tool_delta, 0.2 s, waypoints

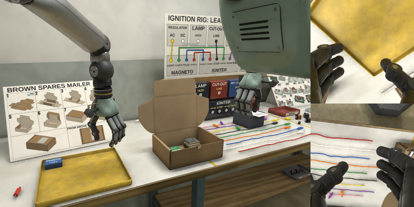R 368 238 813, 0 100 -1, -83 0 -56, 45, tips 0 -32 145, 23 31 147, 0 31 147, -23 31 147. L -172 303 696, -1 100 1, -92 -1 40, 59, tips 0 39 145, 23 -37 146, 0 -38 146, -23 -38 146. Base. Camera 416, 0 25 97, 100 1 0

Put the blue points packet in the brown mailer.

R500500500500500500499t500500500i500500500m500500500r500500500 L532559505499500531501t500500500i500500500m500500500r500500500 B500500500
